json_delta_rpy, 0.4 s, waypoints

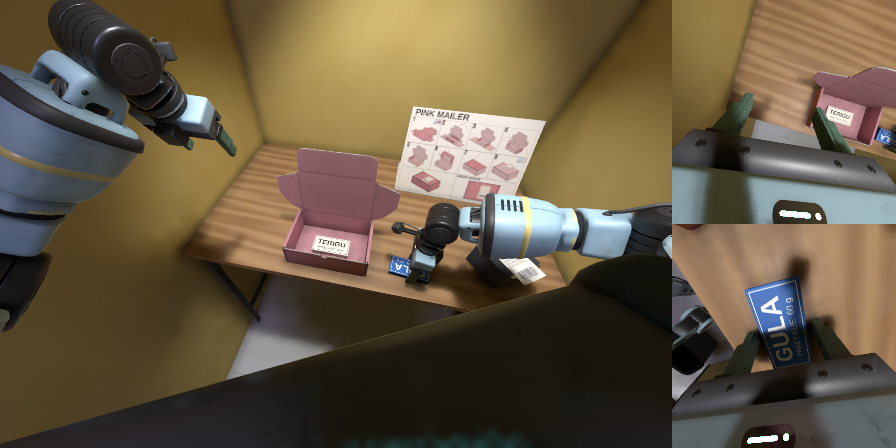R 407 -312 18, 3 6 -100, 84 -54 0, 72. L 613 132 357, 48 -10 -87, -35 -93 -9, 80. Base. Camera 146 -19 605, 63 -16 -76, -24 -97 0

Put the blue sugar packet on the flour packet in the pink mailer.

{"right": {"position": {"x": -0.1, "y": 0.0, "z": -0.1}, "grip": 0.60}}
